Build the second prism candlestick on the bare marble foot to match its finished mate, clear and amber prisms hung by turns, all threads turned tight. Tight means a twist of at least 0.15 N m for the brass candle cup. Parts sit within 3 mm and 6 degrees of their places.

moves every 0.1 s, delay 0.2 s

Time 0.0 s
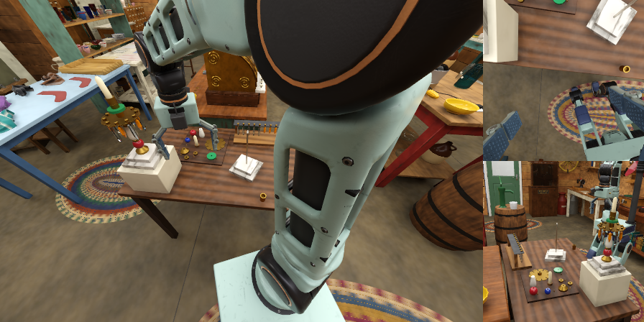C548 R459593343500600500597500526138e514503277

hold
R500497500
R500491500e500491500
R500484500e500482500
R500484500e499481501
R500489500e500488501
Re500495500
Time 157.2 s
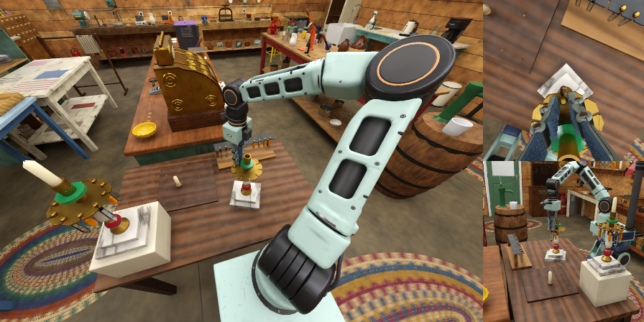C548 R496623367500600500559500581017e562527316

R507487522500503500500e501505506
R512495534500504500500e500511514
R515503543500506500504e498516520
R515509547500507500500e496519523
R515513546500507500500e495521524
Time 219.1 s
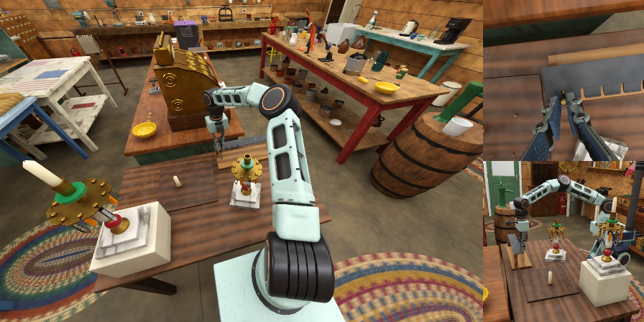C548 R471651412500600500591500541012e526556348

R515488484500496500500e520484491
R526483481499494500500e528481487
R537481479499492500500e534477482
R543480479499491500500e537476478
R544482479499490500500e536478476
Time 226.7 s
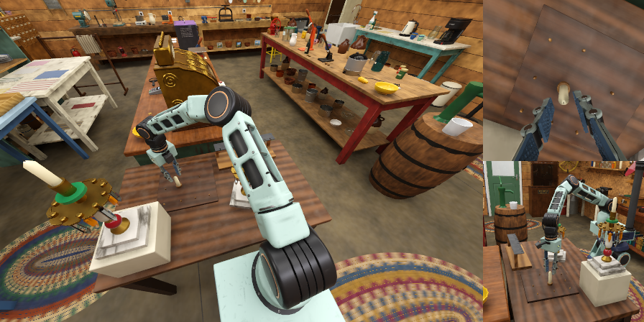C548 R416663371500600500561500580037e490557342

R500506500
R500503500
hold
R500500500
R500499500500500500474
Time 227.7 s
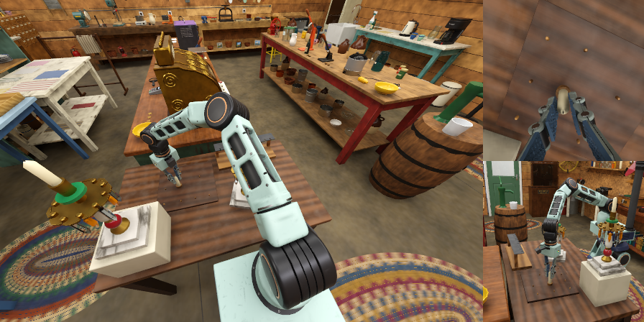C548 R416667371500600500561500580018e490559342

R500499500500500500492
R500493500
R500485500
R502476500
R505471499
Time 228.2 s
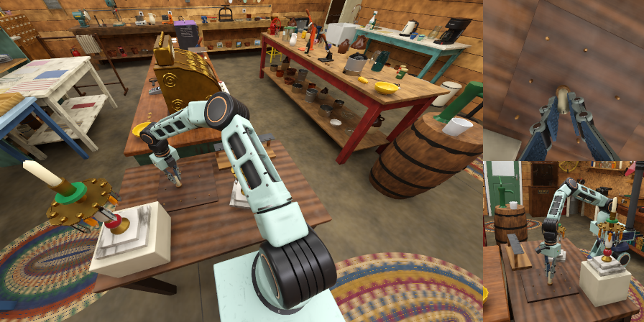C548 R416663371500600500561500580017e490557341

R513464498
R521460497e524473494
R528459497e530471493
R532462496e531471490
R534464495e531472487
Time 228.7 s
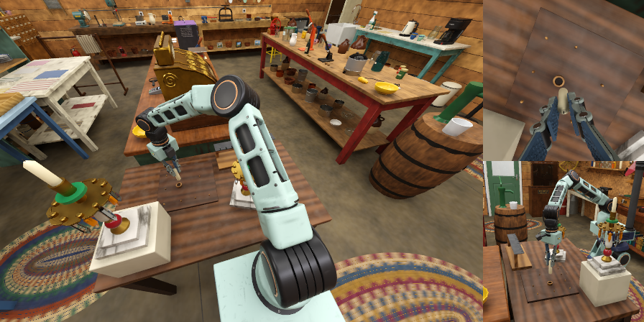C548 R423646370499600501561500580017e501543338

R535465495e531473485
R537466495
R538467495
R538469495
R540469494
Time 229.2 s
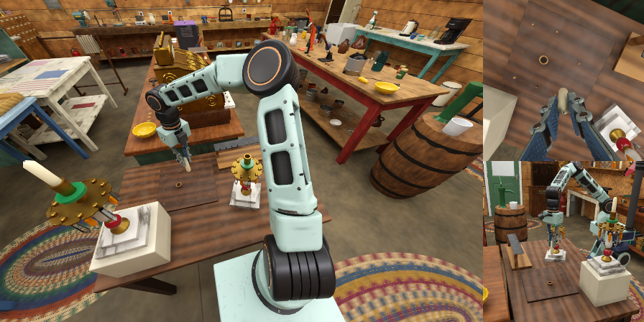C548 R444624367499600501561500580017e519527328

R540470494e529479474
R540470495e527481473
R541472495e524483470
R541473495
R542474494
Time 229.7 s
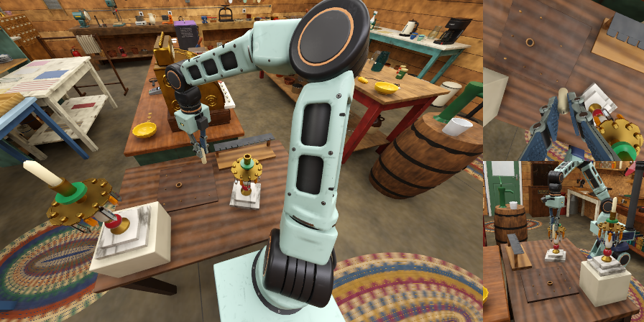C548 R467608364499600501561500579017e534515312

R543475494
R544476494e512487464
R544478495e510490466
R544483495e508492468
R541488494e508495473
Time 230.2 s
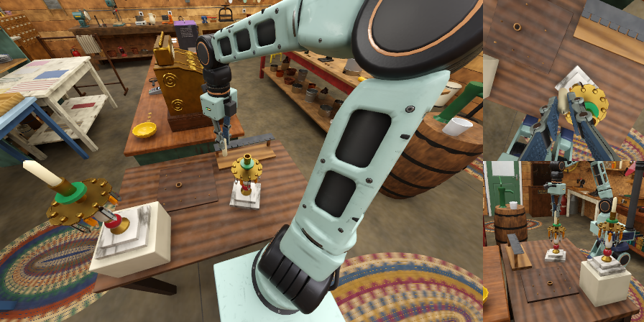C548 R488595361500600501561500579017e541507291

R531495495
R520501498
R509502500
hold
hold
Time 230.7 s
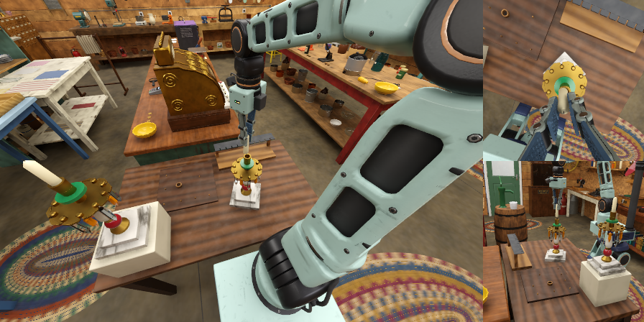C548 R505592359500600500561500579017e545505282

hold
R500504499
R501508497
R501509497
R500508499
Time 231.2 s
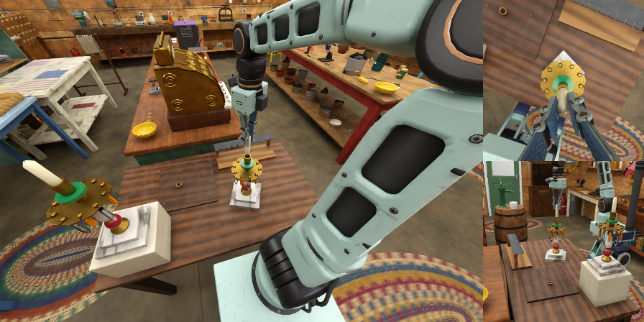C548 R505593358500600500561500579017e545505282

R500508500
R500507500
R500508500
R500509500
R500506500
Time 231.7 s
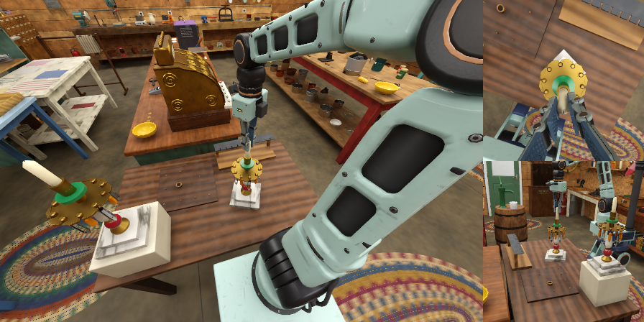C548 R505598358500600500561500579017e545506283

R500504500501500500500
hold
hold
hold
R500500500500500500528
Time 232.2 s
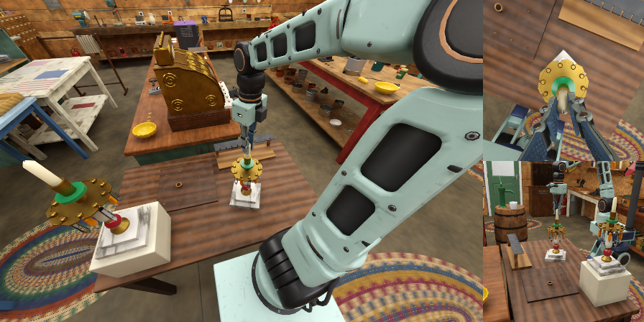C548 R505600358500600501561499580017e545505283

hold
hold
hold
hold
hold
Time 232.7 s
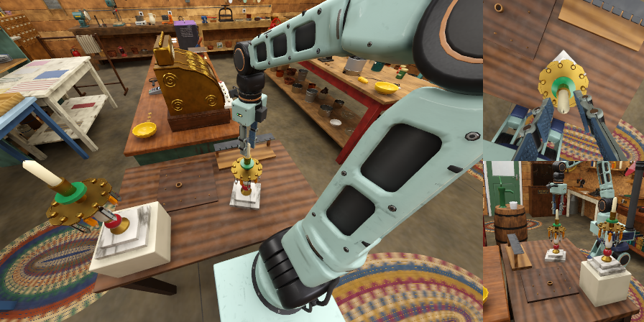C548 R505600358500600501561499580045e545506283

R500499500
R500492500
R500484500
R500476500
R499470500
R491467499
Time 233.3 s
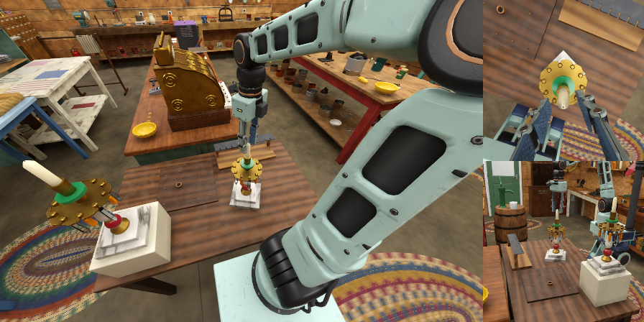C548 R505594358500600501561499579045e545505281

R481468497
R470477496
R464486495
R469494496
R479498497
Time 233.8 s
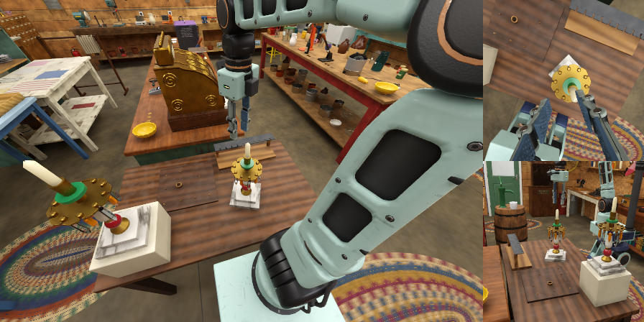C548 R493580356500600501561499579045e538503280

R490500499
R498500500
hold
hold
hold
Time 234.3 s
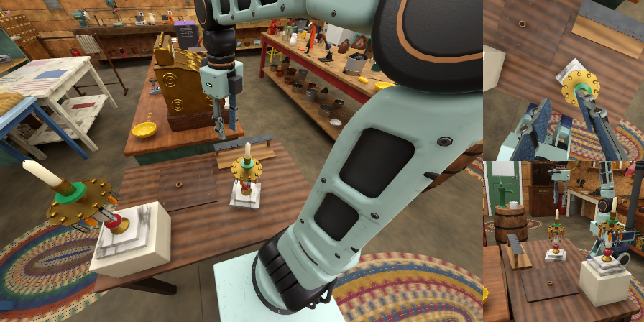C548 R488579355500600501561499579045e535503281

hold
hold
hold
hold
hold
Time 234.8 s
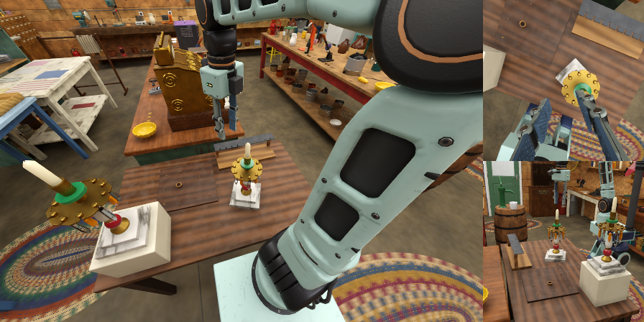C548 R488579355500600501561499579045e535503281

hold
hold
hold
hold
hold
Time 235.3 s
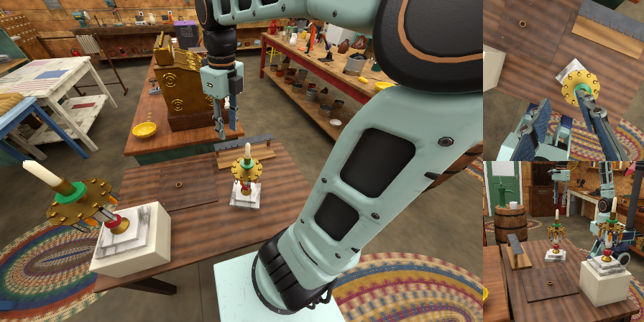C548 R488579355500600501561499579045e535503281

done
